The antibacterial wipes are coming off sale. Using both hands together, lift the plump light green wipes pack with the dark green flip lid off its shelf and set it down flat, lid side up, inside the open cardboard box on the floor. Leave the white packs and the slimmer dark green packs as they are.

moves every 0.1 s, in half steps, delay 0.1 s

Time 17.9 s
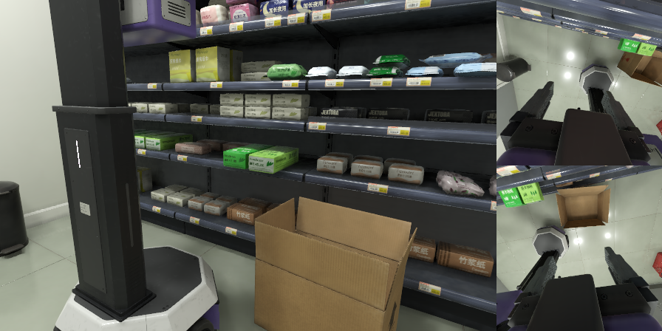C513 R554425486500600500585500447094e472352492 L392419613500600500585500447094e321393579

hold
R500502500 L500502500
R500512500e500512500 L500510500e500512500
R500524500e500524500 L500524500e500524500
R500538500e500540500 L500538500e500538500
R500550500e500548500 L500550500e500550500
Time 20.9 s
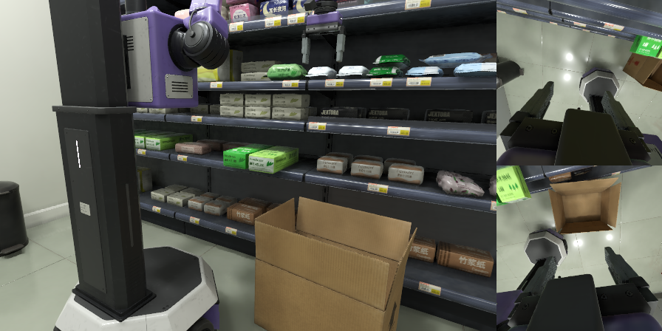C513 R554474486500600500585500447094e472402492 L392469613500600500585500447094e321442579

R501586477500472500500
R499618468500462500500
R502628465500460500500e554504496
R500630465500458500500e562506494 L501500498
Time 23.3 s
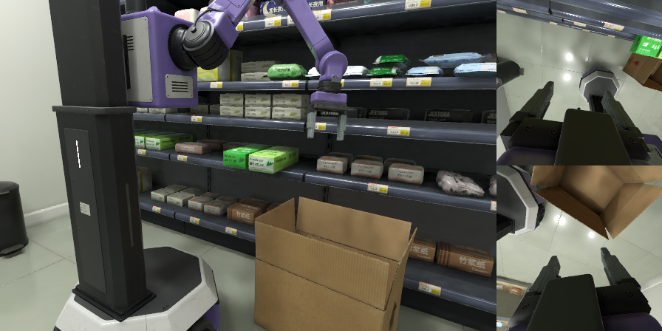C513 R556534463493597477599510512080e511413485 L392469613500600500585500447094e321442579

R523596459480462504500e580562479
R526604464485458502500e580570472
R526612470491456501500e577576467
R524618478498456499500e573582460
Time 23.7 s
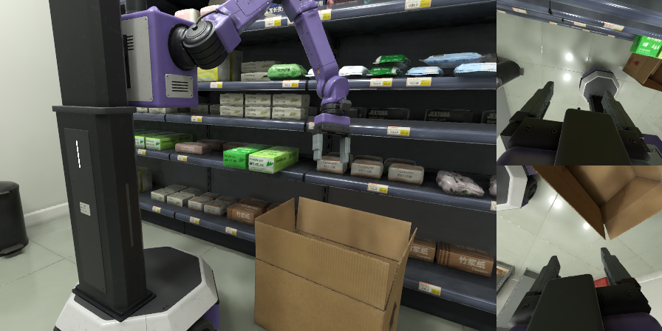C513 R560550457497594466593515533080e524424481 L392469613500600500585500447094e321442579

R521620486504456499500e566584455
R517622493511458499500e560586449
R511620499517460499500e553586445
R504616501521464498500e545586441
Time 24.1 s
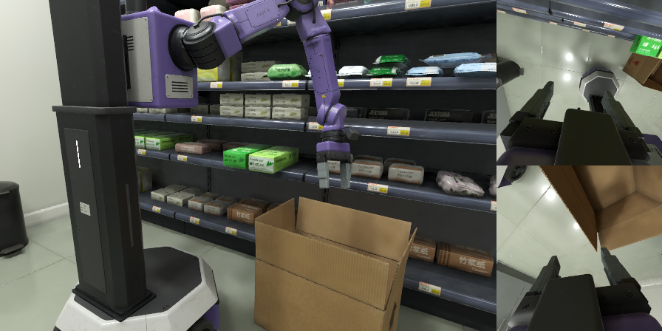C513 R563570455504595470583514555080e535438473 L392469613500600500585500447094e321443579

R497610503525468499500e537582434
R491600503527472500500e529578434
R487590500529474501500e521572433
R484580497529478501500e514566440
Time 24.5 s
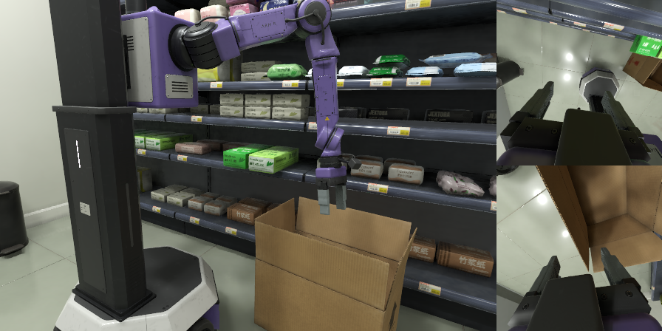C513 R562587456508598485572505569080e540451462 L392469613500600500585500447094e321442579

R481570494527482502500e510558440
R480558492523484501500e503552444 Le499500502
R480548490520486502500e502544446
R483540486518490501500
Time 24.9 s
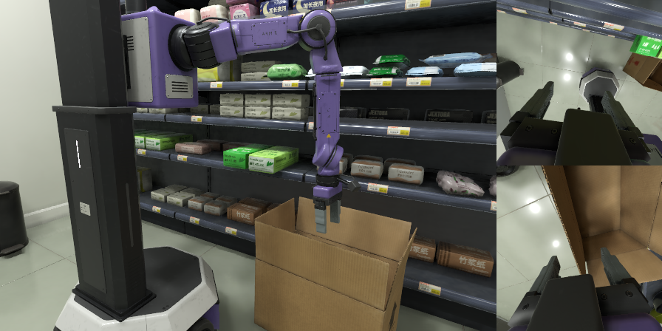C513 R559598454507600499565496576080e541460453 L392469613500600500585500447094e321443579

R485532487516492503500
R487524488512494502500e495524467
R490516491508494500500e495516467
R492510493e493510460
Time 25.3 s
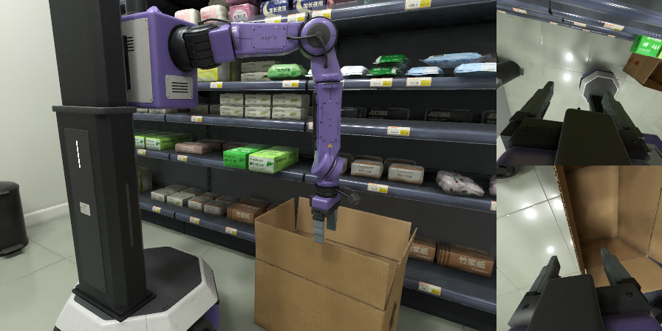C513 R557603452506600506562491578080e541465448 L392469613500600500585500447094e321443579

Re496506480
Re499502491
Re499500497
Re500500500
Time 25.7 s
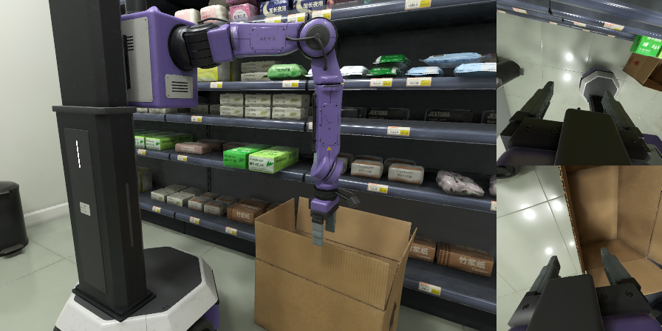C513 R556603452506600507561490579080e540465445 L392469613500600500585500447094e321443579

Re500500500 L500500500
Re500500500
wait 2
R496528505496500501500
R493554510492502500500
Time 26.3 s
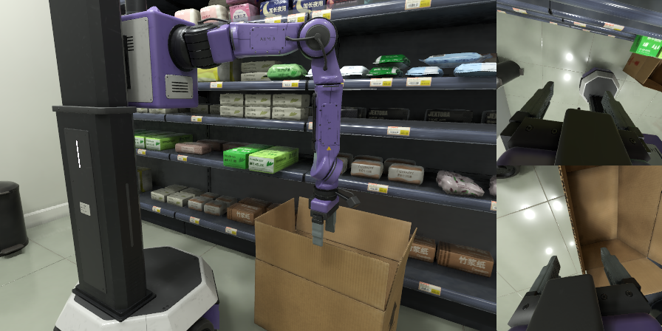C513 R556603452506600507561490579080e540466445 L392469613500600500585500447094e321443579

R493574510488502498500
R503572503488504490500
R510566501490504484500
R513562500491504481500
